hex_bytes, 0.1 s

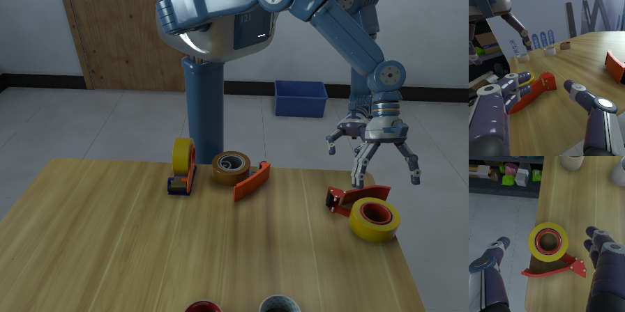R 356 522 598, 5 84 -54, -100 0 -9, 121, tips 0 -69 146, 12 69 147, -12 69 147. L 314 564 768, -41 16 -90, -86 25 44, 52, tips 0 36 146, 12 -33 147, -12 -33 147. Camera 671, 0 60 80, 100 -1 0

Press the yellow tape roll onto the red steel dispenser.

80980D7F18008008000AC8008008008008008008008008008307E36F68008008000E4800879803800786803800798811
